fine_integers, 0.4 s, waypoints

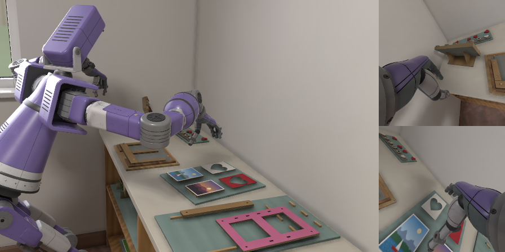R 571 -270 161, 1 4 -100, 98 19 1, 96, tips 14 -28 114, 21 121 114, 4 122 115, -13 123 111. L 397 362 253, 0 0 -100, -94 -34 0, 20, tips 15 -22 124, 15 -72 125, 7 -44 74, -10 -40 66. Base. Camera -342 -1411 661, 57 77 -29, 81 -58 4
57094,-26988,16117,-19878,-24082,-491,9600,1434,-2803,11354,2102,12146,11427,410,12221,11492,-1253,12299,11135,39679,36201,25280,-25692,18049,-59,2046,1542,-2222,12418,1529,-7159,12518,663,-4378,7377,-1005,-3993,6587,0,0,0

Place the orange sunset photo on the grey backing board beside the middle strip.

49340,-39053,7876,-22969,-21076,-750,9600,1500,-2835,11334,2096,12167,11416,405,12242,11484,-1262,12362,11084,39684,36213,25277,-25688,18040,-46,2025,1530,-2247,12415,1514,-7196,12514,661,-4379,7387,-1004,-3996,6528,1,3,1
